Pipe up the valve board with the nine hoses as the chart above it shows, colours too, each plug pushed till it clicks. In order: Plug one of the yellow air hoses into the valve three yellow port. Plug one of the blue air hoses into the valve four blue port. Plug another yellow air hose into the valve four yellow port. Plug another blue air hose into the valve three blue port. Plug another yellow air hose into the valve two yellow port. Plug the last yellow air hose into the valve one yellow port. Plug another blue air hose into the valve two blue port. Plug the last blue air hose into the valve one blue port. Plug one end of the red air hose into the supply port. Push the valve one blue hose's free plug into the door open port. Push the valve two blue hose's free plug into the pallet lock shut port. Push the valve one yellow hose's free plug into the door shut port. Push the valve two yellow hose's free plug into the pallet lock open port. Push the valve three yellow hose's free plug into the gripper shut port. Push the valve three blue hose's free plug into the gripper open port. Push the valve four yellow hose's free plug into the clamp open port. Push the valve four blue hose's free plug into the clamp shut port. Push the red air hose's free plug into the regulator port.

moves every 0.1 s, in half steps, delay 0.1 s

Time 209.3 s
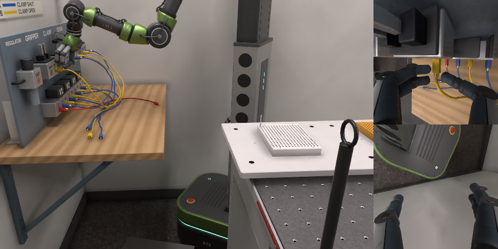C522 R577679696460592502409460493126t500425646i512574647m488574647e595536688 L374562574470584454499548588018t500518629i512483631m488483631e471535600

L542482479511464505500i500498500m500498500
L542488469513458506500
L543492464514456508500
L542494466513456509500
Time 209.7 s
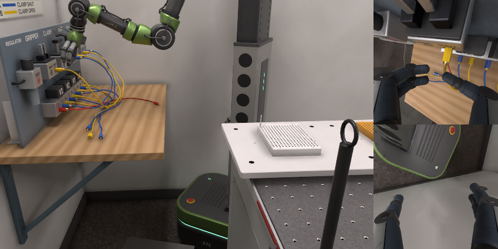C522 R577679696460592502409460493126t500425646i512574647m488574647e595536688 L381560569478586454477541588022t500520629i512481631m488481631e476537599

L543494467513456509500
L543494467514456508500
L543494464514456508500
L542500466514456508500
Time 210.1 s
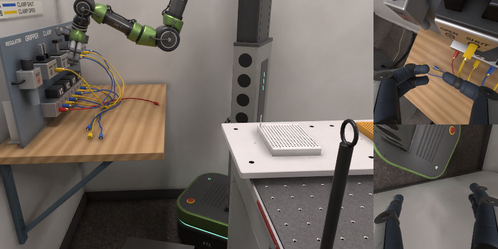C522 R577679696460592502409460493126t500425646i512574647m488574647e595536688 L388559563485589457453532582022t500520629i512481631m488481631e480538597

L540510465514456508500
L536518464513456509500
L531530463513456509500
L528540464513456509500
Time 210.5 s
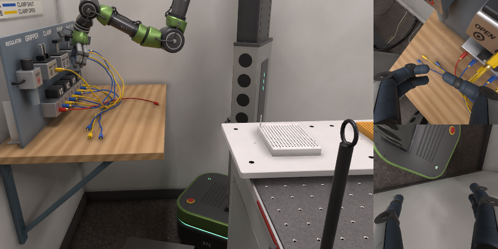C522 R577679696460592502409460493126t500425646i512574647m488574647e595536688 L394562557491592461432523570022t500520629i512481631m488481631e485540597

L523554465514456508500
L521566463514456508500
L517580463514456508500
L512588462513456509500
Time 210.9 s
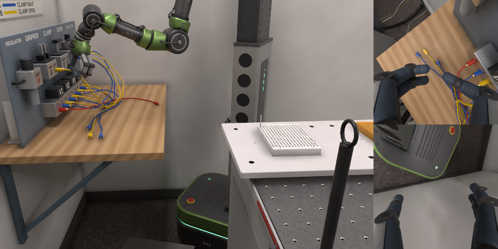C522 R577679696460592502409460493126t500425646i512574647m488574647e595536688 L398573551497595468415514551022t500520629i512481631m488481631e489541596

L512594462511456508500
L512596462511456508500
L512596462513456509500
L511596464513456509500
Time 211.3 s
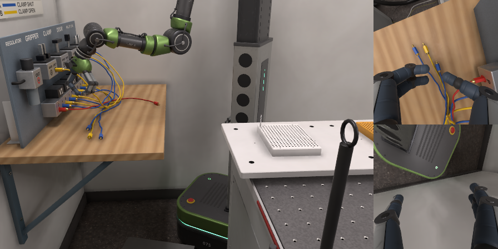C522 R577679696460592502409460493126t500425646i512574647m488574647e595536688 L399589544500597476404507528022t500520629i512481631m488481631e490541596

L511596464513456509500
L511594471513458509500
L508584506511462508500
L503568544508470506500
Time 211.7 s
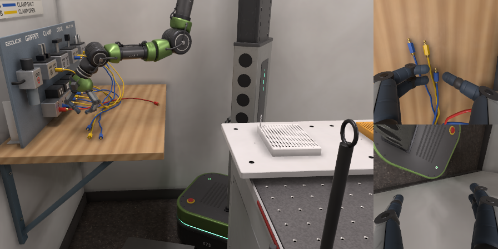C522 R577679696460592502409460493126t500425646i512574647m488574647e595536688 L401606539501599484400502504022t500520629i512481631m488481631e490541594

L500544569505482503500
L497522569
L498506548
L499502526499500502500
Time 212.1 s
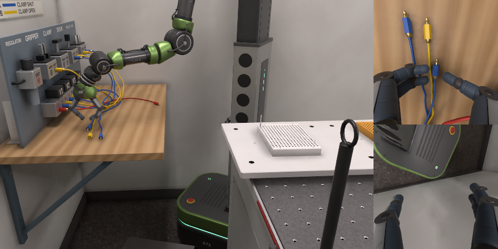C522 R577679696460592502409460493126t500425646i512574647m488574647e595536688 L401612550501599486400500496022t500520629i512481631m488481631e493542598

hold
hold
hold
L502514501510500500500
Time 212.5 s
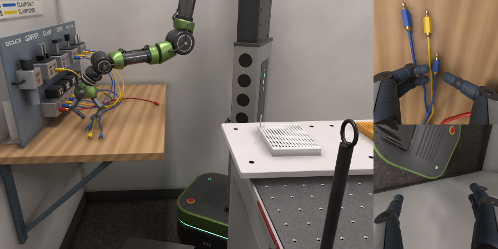C522 R577679696460592502409460493126t500425646i512574647m488574647e595536688 L400612551500599486400500496022t500520629i512481631m488481631e493542599

L502528504519500501500
L500538503523500502500
L500538503520500502500
L500534503
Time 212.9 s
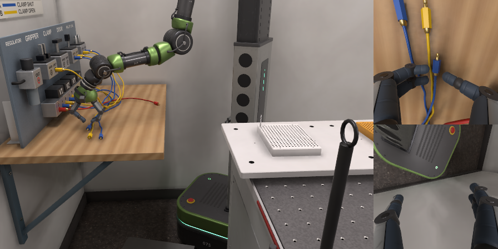C522 R577679696460592502409460493126t500425646i512574647m488574647e595536688 L400617552500600497400500496022t500520629i512481631m488481631e491541596

L499528502507500500500
L490520500
L480510500
L468504500
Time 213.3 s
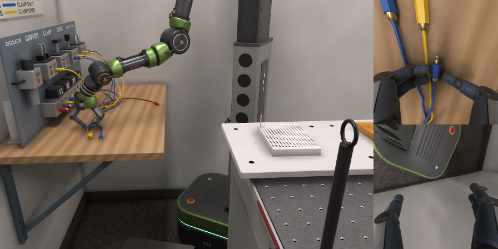C522 R577679696460592502409460493126t500425646i512574647m488574647e595536688 L399622552500600500400500496022t500520629i512481631m488481631e488540594

L464498499
L467494498
L473486500497500500500
L483472500488500499500
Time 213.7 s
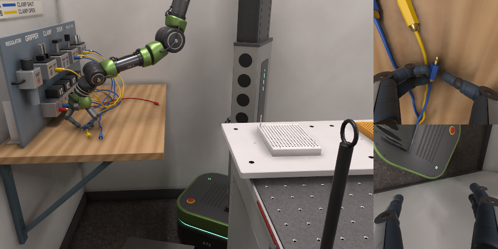C522 R577679696460592502409460493126t500425646i512574647m488574647e595536688 L393621551500600500400500496022t500520629i512481631m488481631e483538592

L492460501477500498500
L499456502467500498500
L500458503464500499500
L500466503468500500500
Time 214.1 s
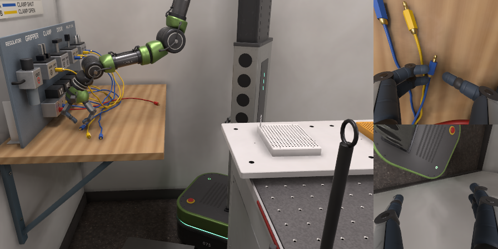C522 R577679696460592502409460493126t500425646i512574647m488574647e595536688 L392615551501599484400500496022t500520629i512481631m488481631e485540596

L497474500476500500500
hold
hold
hold
